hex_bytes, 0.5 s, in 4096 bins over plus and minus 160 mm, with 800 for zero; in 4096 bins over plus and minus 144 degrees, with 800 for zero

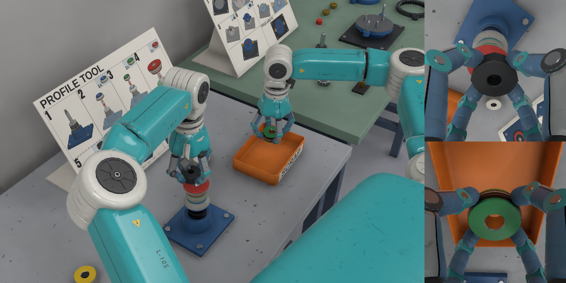R 153 863 1033, 0 100 0, 22 0 -97, 43, tips 0 -28 122, 27 0 122, 0 28 122, -29 0 122. L -47 753 771, 1 100 -1, -73 0 -68, 32, tips 0 22 122, 23 0 122, 0 -23 122, -22 0 122. Base. Camera 950, 0 65 76, 100 0 0

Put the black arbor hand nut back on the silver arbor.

800800800800800800C748008008008008008008008008008008008007A571C8838018037F2DD6800800800800800800800800800800800800800800800
